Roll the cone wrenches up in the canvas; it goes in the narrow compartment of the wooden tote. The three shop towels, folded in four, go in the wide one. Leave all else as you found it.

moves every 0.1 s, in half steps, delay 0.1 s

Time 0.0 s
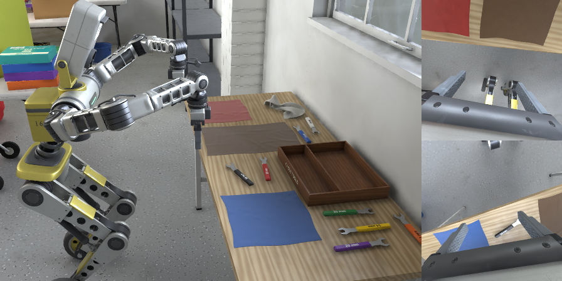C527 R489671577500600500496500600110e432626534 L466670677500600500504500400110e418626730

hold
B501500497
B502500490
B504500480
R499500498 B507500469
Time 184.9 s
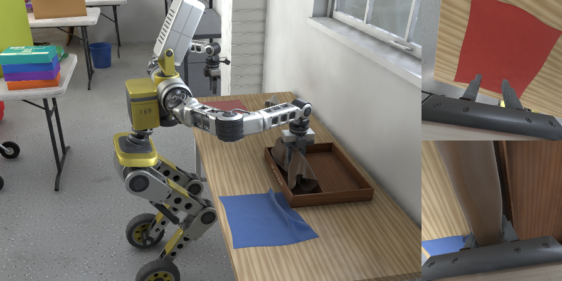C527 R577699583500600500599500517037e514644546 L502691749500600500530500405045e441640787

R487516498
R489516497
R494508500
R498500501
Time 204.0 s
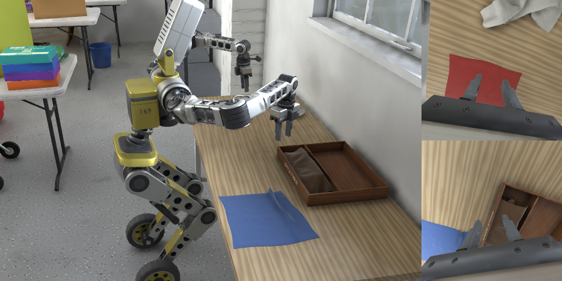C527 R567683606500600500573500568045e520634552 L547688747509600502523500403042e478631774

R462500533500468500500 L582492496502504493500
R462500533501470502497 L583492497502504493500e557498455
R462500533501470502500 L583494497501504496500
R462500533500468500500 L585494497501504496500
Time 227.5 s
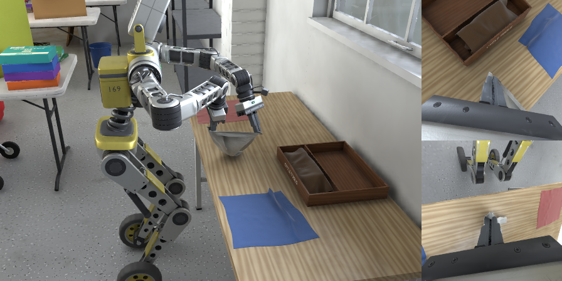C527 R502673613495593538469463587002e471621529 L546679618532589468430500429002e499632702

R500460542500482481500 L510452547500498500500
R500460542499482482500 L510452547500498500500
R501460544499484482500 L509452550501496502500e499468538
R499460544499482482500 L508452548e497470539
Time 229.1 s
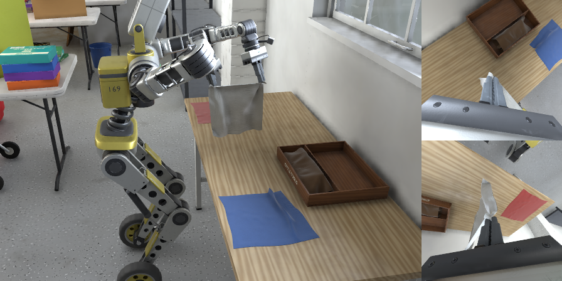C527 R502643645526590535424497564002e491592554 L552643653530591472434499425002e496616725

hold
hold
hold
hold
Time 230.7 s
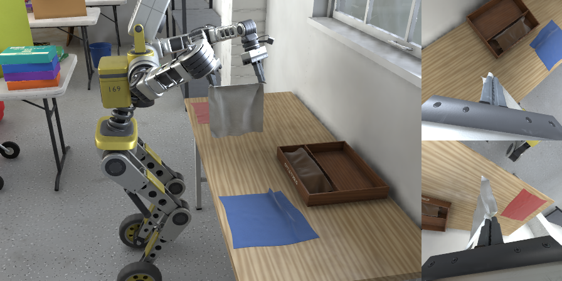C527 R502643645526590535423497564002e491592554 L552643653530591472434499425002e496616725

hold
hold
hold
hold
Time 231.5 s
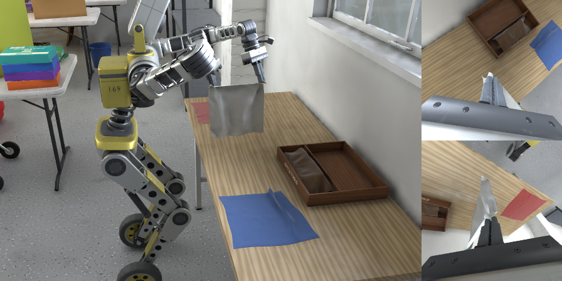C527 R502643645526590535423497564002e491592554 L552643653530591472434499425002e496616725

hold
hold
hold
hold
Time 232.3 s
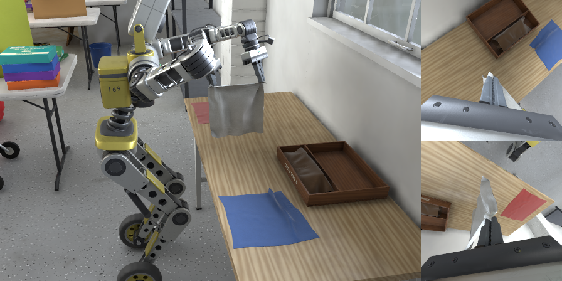C527 R502643645526590535423497564002e491592554 L552643653530591472434499425002e496616725

R499530496 L506528500
R499536496 L505534503
R498534501 L503534503
R497534505 L502534508
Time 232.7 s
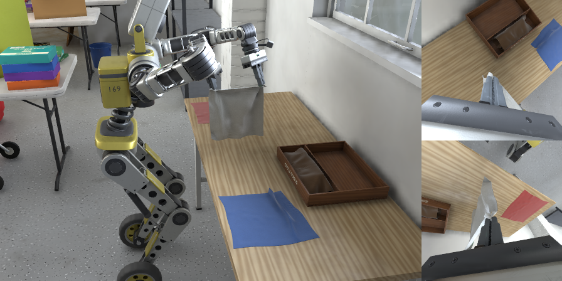C527 R503649645526590535423497564002e493595554 L552648653531591472434499424002e496619727

R497534509 L502536512e497512518
R495534516499500503500 L500534519
R494534521 L499534523
R493536525 L499536530
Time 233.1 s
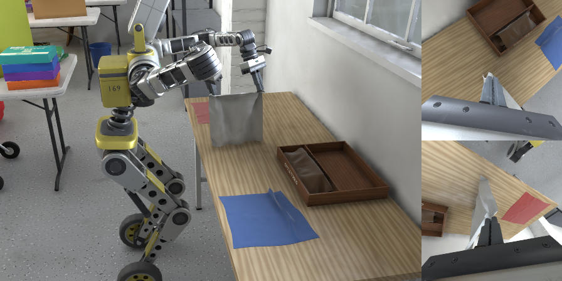C527 R502655648525590535423497564002e498595559 L551655656531591472435499424002e495622731

R492536530 L499536532
R492536534e524498549 L498536534
R492536536 L497536539
R492536536 L497536539
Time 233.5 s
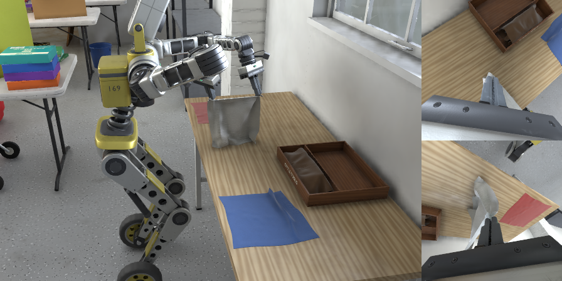C527 R501663655525591534423497564002e503594569 L550662663531591472435499424002e492627738

R490536535 L497536539
R492536534 L497536537
R492536536 L497538539
R492538536 L499538538
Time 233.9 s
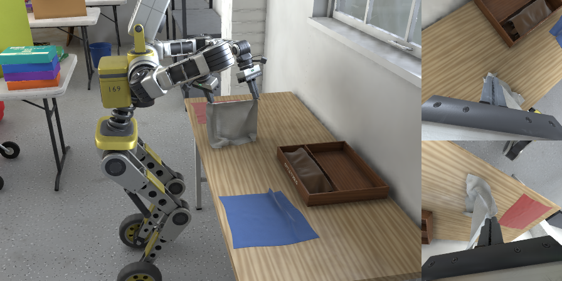C527 R500670663525590534423497564002e508597581 L548670671531591472435499424002e489631745

R492538536 L497538537e482510529
R490538535 L497536537e480510529
R492538534 L497536537
R492538534 L499538536
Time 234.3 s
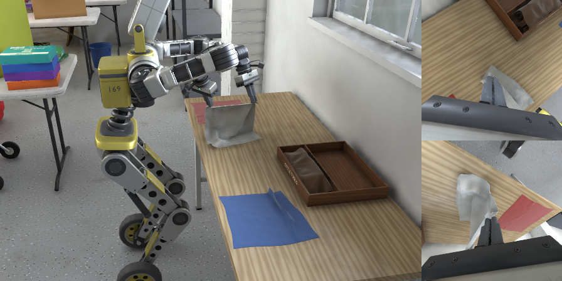C527 R499677671525590534423497564002e512601592 L547677679531591472435499424002e485634751

R492538534e509520550 L499538536
R492538534 L497538537
R492538534 L497538537
R492538534 L497538537
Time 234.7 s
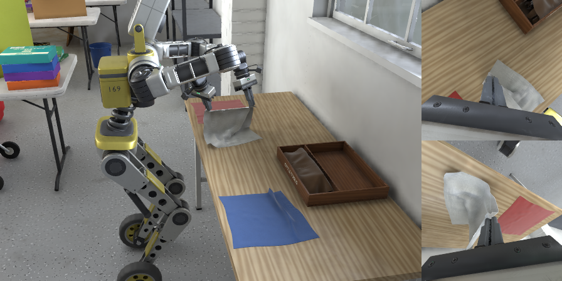C527 R497685678525590535423497564002e514605602 L546685687531591472435499424002e480638756

R492538534 L499538536
R492538534 L497538537
R493536531 L498536534
R495524518 L500522521
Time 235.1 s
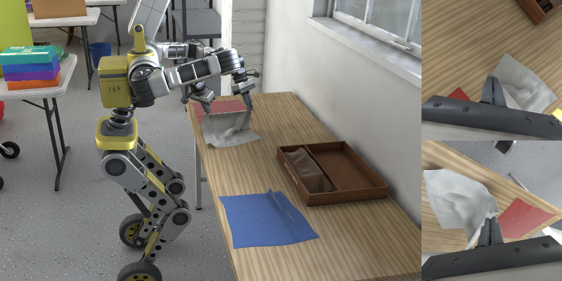C527 R496693686525590534424497564002e514611612 L545692694531591472435499424002e475641760

R497510505 L502508508
hold
R497502499
hold
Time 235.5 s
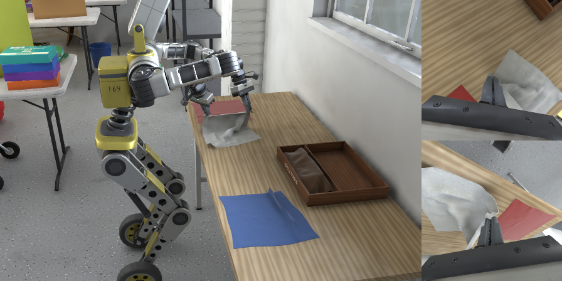C527 R496695688525590535423496564002e514612613 L544694696531591472435499424002e475642761

R498502501 L503502501
R497506509 L502504512
R494508523 L499506523
R494508529 L497508530
R494508529 L497508530
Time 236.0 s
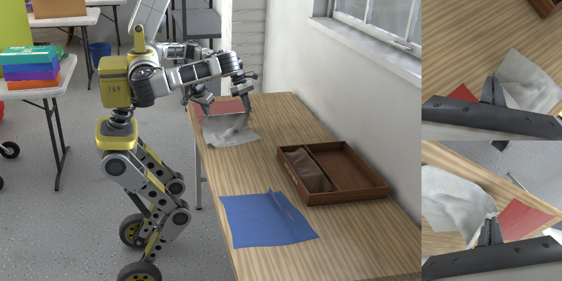C527 R495695691525590535423496564002e514614617 L544695699531591472435499424002e472642763

R494508529 L497508530
R494508529 L497506530
R494508529 L497506532
R494508529 L497508530
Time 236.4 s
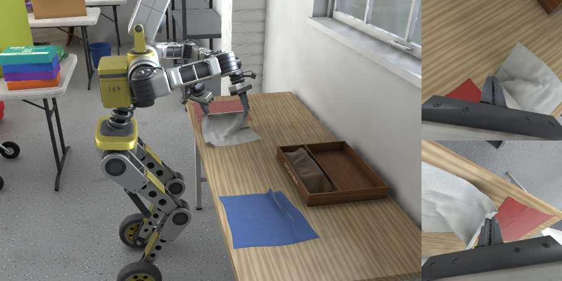C527 R494697698525591534423496564002e512616623 L542696706532591472435500424002e468642766

R495508531 L497508530
R495508531 L497508530
R494506529 L497508532
R496506526 L499508530e486494510
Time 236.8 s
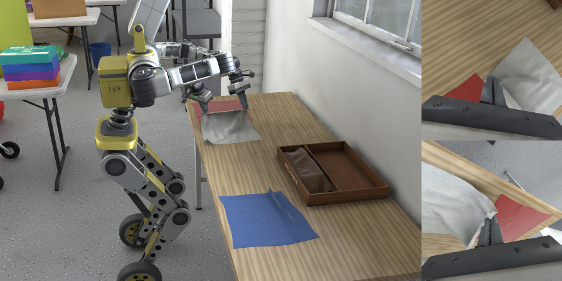C527 R493698704525591534423496564002e510618628 L541698712532591472435500424002e464642769

R497506518 L501504518
hold
hold
hold
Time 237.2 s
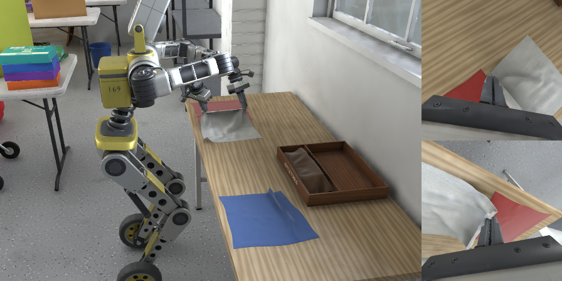C527 R493699708525590535423496564002e509619630 L541698716532591472435500424002e463641770

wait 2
R502498479 L506498479
R506494458502500499500 L509494460
R507492450 L511490448
R508492451 L513490448
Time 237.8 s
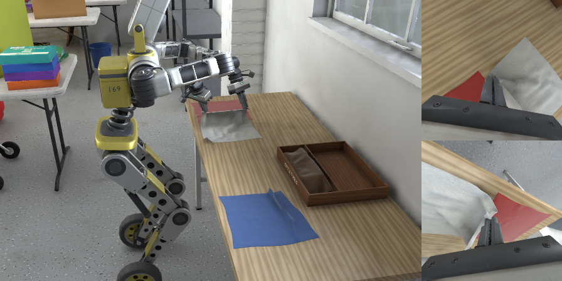C527 R494698702525590536423496564002e512617625 L542697710532591472435500424002e467642767

R508494451500500500500 L511494448
R507498450502500499500 L512496450
R508500451 L512498450
R508504451 L512502452
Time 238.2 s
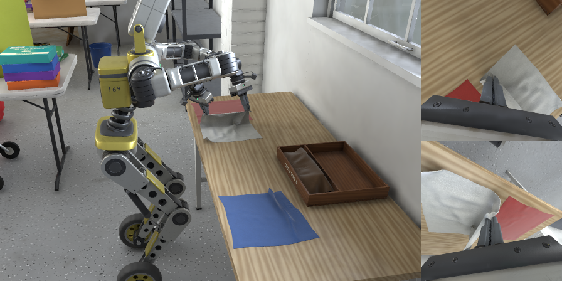C527 R495696693526589537423496564002e514615616 L543696700531591472435499424002e473642762

R506508452e507492462 L512506452
R507510454500502500500 L511510453
R507514454 L511514455
R507518454 L510518457
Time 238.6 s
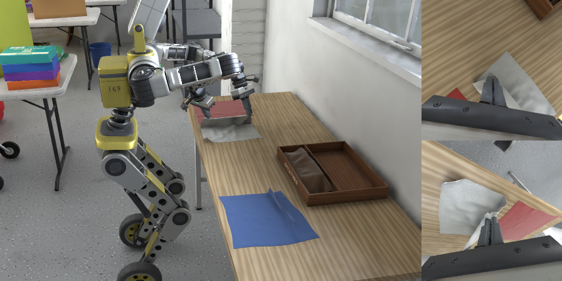C527 R497698683527589537424496564002e515614608 L545697690531591472435500424002e478644756

R505520455 L510518457
R505520456 L510518457e524504470
R504522459 L509522462
R503524463 L510522465
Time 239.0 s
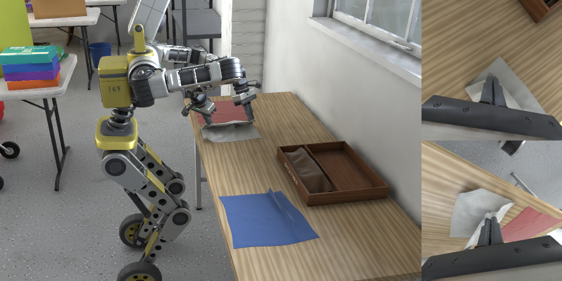C527 R498701675527589537424496564002e516616600 L547701681531591472435499424002e483645751

R502526466 L509524468
R505526467 L507526469
R503528470 L508528470
R501528470 L506526473
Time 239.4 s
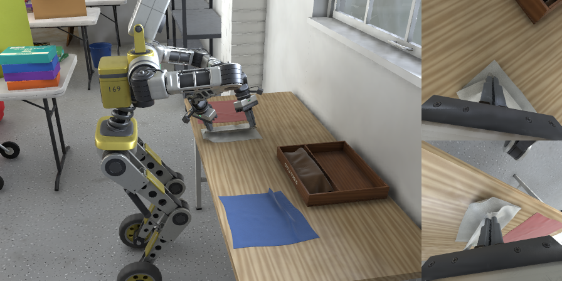C527 R500706668527589537424496565002e517620595 L548706675531591472435500424002e485648745

R501526475 L506524477
R500526479 L505524482
R499524484 L504522486
R500522485e500522481 L505520490
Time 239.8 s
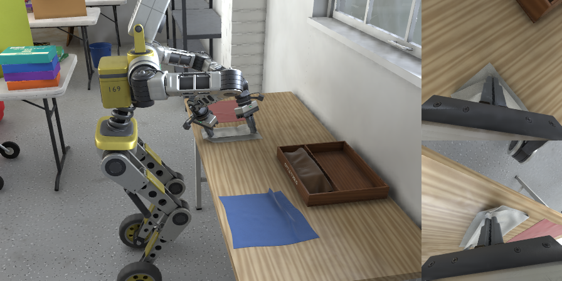C527 R500711664527589537424496564002e517624591 L548711671531591472435499424002e487651742

Re500518485 L505512494
hold
hold
R498504492 L503502495
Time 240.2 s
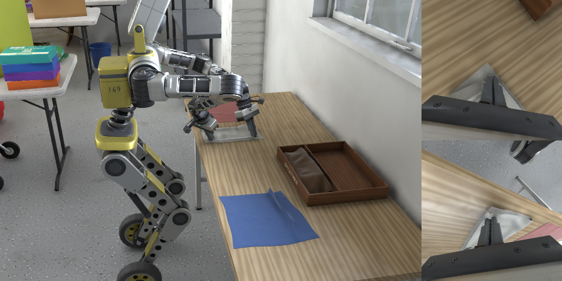C527 R500713663527589537424496565002e517626590 L549713670532591472435500424002e487652741

R499506490e499514484 L503504491
R498506488e497520476 L503504491
R498504488499500503510e497516476 L503504491500500500510
R497502490 L505502494
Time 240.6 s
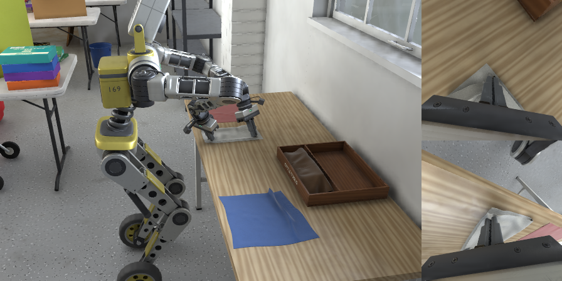C527 R501714661527589537424496565003e516629586 L549714668532591472435500424002e487652739

R498500494500500500512 L505502496500500500512
R499500496 L503502497
R499500496 L503500497
L502498499
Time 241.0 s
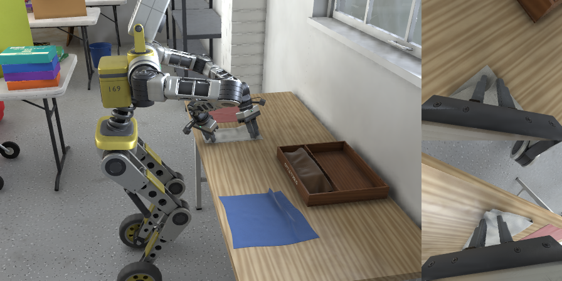C527 R500714660526589537424496564024e516629585 L550714668531591472435500424024e488652738

R499498498500500500503 L502496499500500500503
R499488498 L502486499
R499476498 L504476499
R499470496 L503470501
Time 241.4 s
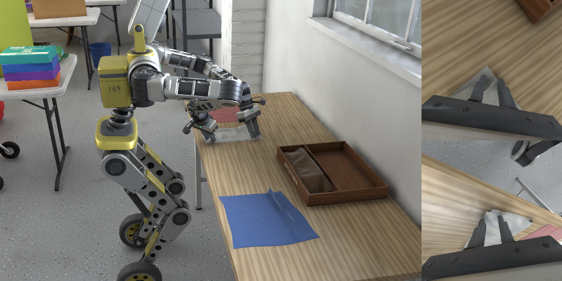C527 R500712660526589537424496564027e516627584 L550712667532591472435500424027e488651738

R499472496501504502503 L501472502500502500504
R505478496502512508500 L495478510502504499500
R509484495504518511500 L489484518502506499500
R513488496507524515500 L482488529503510501500
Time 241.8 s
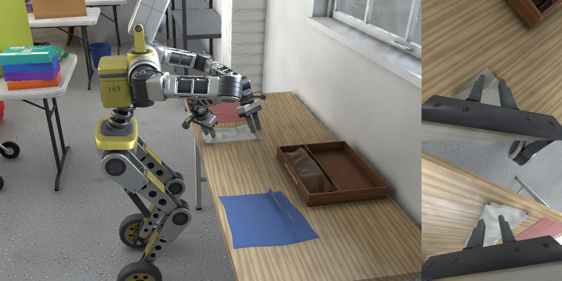C527 R500706659525590537428492569030e515624581 L550706669531591473433500425031e488649741

R515492495507530517500 L479492534503512501500
R515496495508532519500 L477494534503514501500
R515496495508532519500 L475496535503514501500
R517494495508532519500 L476496537503514503500e483486533
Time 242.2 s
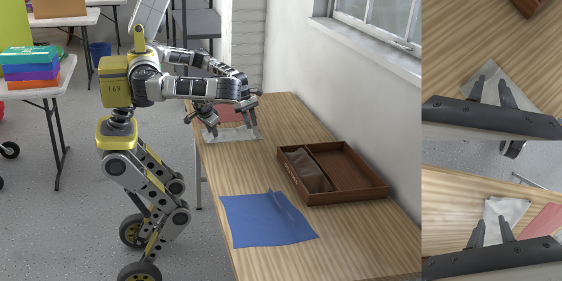C527 R503705658522591536446480582030e514625576 L545705676528592471427501432031e484647748

R517494495506532519500 L476494537503514503500
R515496495505532517500 L477494534503514501500
R515496495505532517500 L475496535503512501500
R515494495506532519500 L477496534503512501500
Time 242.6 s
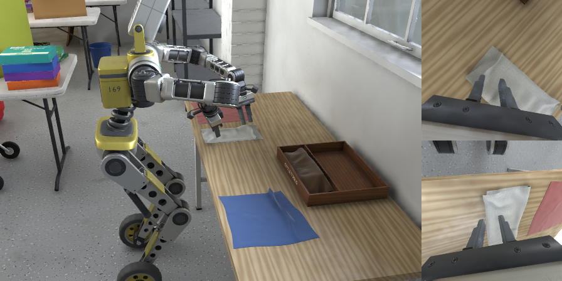C527 R507704657518592536470471591030e513626572 L540703684524593471420502440031e479645755

R515494495506532519500 L477494534501514502500
R515496495505532517500 L479494534501514502500
R515496495505532517503e495498491 L478496530501512502500
R516496497503534518500 L479498525503512501500
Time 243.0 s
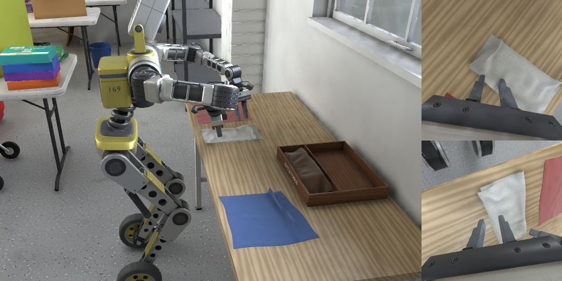C527 R510703656514592536497464593030e511627569 L535702691520593469415501448031e474644761

R516498499503532518500 L480498523503512501500
R515500500503532518500 L481500520501512502500
R515500502503532518500 L481498514501512502500
R516500504503532518500 L483500512501510502500
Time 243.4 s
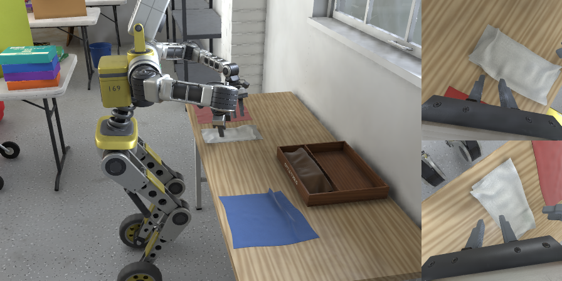C527 R513702656510593535524463590033e511628568 L531702696517593469410501455031e471643764

R514502504501532518500 L485502507500510500503
R514502504501534516500 L487502504500510500500
R513504507501534516500 L487502500502510499500
R513504509501532518500 L488504495503510501500
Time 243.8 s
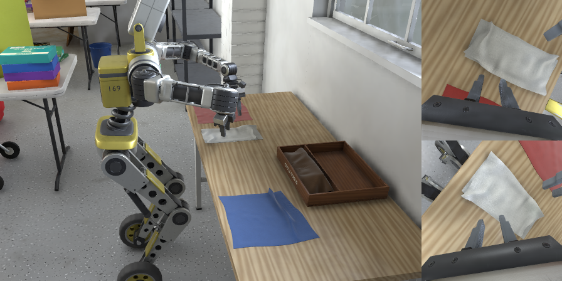C527 R516703656507594535550467580033e511630569 L528702697514594468407501462034e469643765

R514504510501532518500 L489506493501510502500
R514504510501532516500 L491506492501508502500
R513504509501532516500 L489504493500508500500
R513506509501534516500 L489504491500508500500
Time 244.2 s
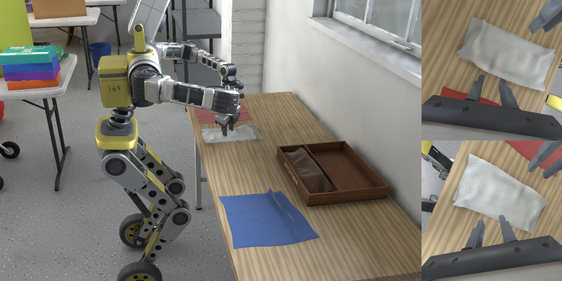C527 R519703659503594534572474565033e512632571 L526703695511594468405501469034e470643765

R513506509499534517500 L491504490500510500500
R514504510499532517500e505504515 L491506490500510500500
R514504510499532517500e506498513 L489506493500508500500
R514506510499534517500 L489504493500508500500e504500499
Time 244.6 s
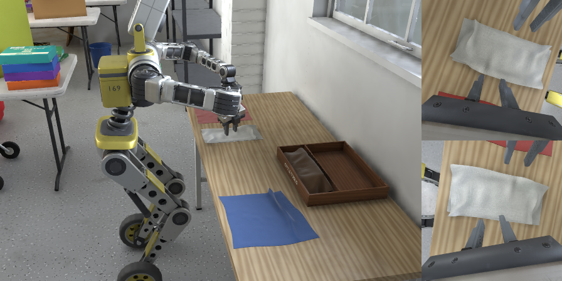C527 R522704661499594534588485545033e513633574 L524704694509594467403501475034e470644764

R514506510499534517500 L489504493501510502500
R514502510499532517500 L491502490500510500500
R511506507498530515500 L489508491499508503500
R508502506499520509500
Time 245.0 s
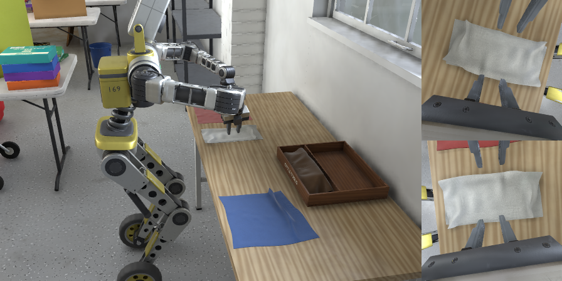C527 R525706663495594534597497522033e514634576 L521705692506594467402500482034e471644764

L499500498500502500500
hold
hold
R499512503 L500510494
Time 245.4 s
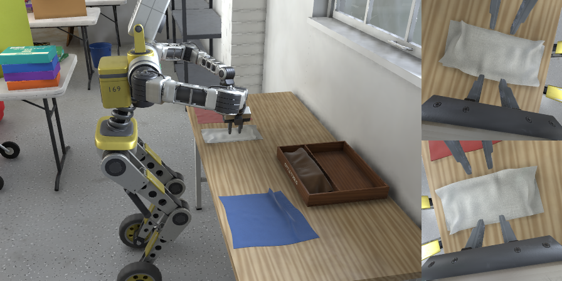C527 R526706663495594534599500516033e514634577 L521705691505594466401500484034e471644764

R497522505 L502522487
R498528507 L502528485
R500524506 L502526485
R498522507 L501522489
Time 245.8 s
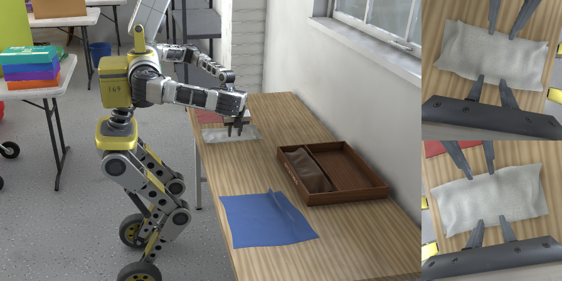C527 R525711664495594533599500516033e514637579 L521710688505594466401500484034e472647761

R499518504 L501518491
R499514503 L501514496
R500510500 L501510497
R500508500 L500508500
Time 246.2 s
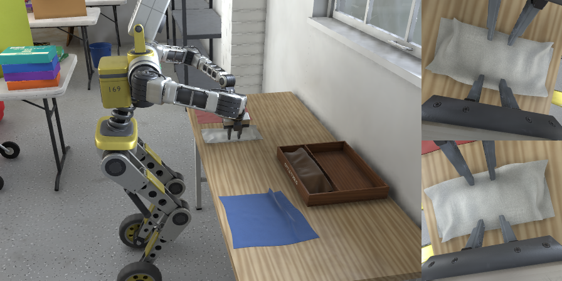C527 R525714665495594533599500516033e514639580 L521714687505594466401500484034e473648760

R500506500 L500508500
R500504500
hold
hold
R500504500500500500495 L500500500500500500494
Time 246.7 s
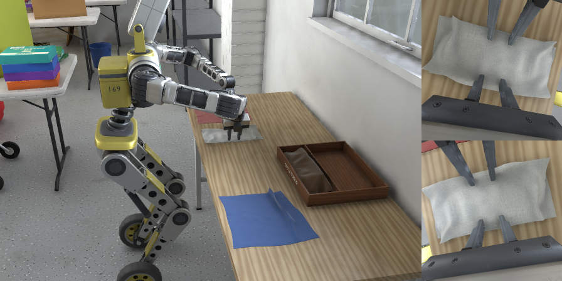C527 R525715665495594534599500516033e514639580 L521715687505594466401500484034e473649760

hold
L500500500500500500490
hold
R500504500501500502495 L500500500500500500505
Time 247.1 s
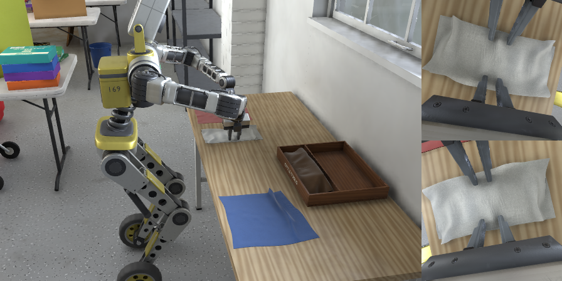C527 R525715665495594534599500516028e514639580 L521715687505594466401500484020e473649760

hold
hold
hold
R499504498498500501495 L500500500500500500494
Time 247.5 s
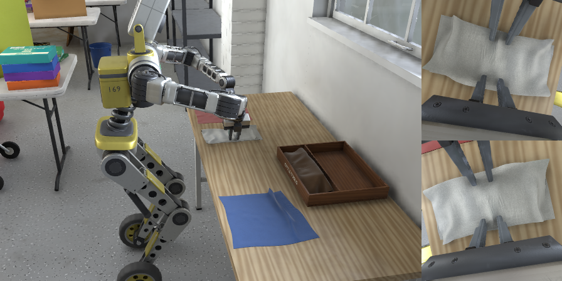C527 R525715665494594534599500516023e514639580 L521715687505594466401500484025e473649760

hold
hold
hold
R500504500500500500495 L502500499500500500495
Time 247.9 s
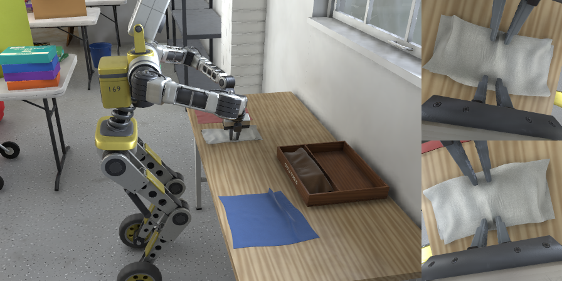C527 R525715665494594534599500516019e514639580 L521715687505594466401500484019e473649760

hold
L500500500
hold
R497504499500500500495 L500500500500500500496
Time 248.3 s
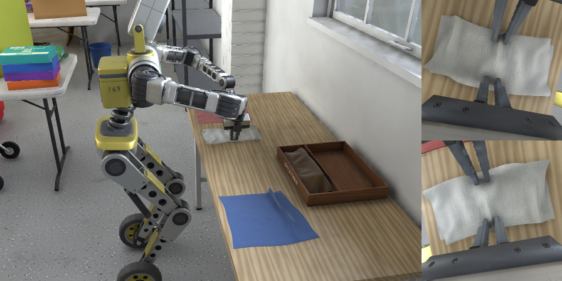C527 R525715665494594534599500516014e514639580 L521715687506594466401500484014e473649760

hold
hold
L500502500
R499504498498500501497 L500502500500500500497
hold
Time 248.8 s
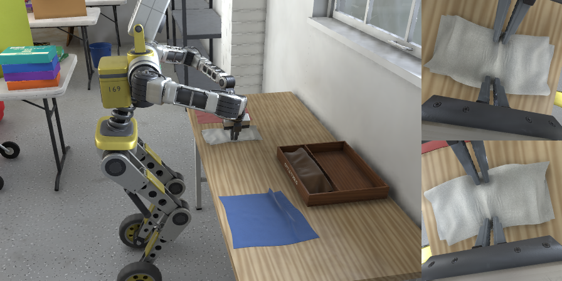C527 R525715665495594534599500516003e514639580 L521715687506594466401500484002e473649760

R499504498498500501505 L500500500500500500506
hold
R500504500500500500495 L500500500500500500495
hold
